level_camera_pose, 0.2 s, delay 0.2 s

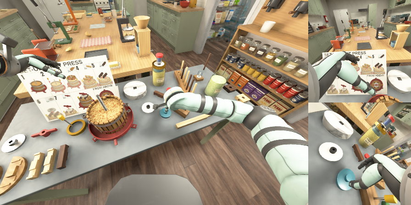R 69 466 351, -1 100 -1, 1 1 100, 27, tips 13 12 105, 13 67 106, 5 37 62. L -354 221 336, 49 76 41, 65 0 -76, 81, tips 13 10 103, 18 -89 104, 3 -89 105. Base. Head 0 42. Camera 540, 0 77 63, 100 0 0
R517616338499600499501501600027t500500500i500500500m500500500 L412555334549576541565500424081t500500500i500500500m500500500 B500500500 E500500

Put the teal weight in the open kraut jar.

R517618338500600500501500600018t501509499i501491499m500500499 L412555334549577541565500424081 E499500
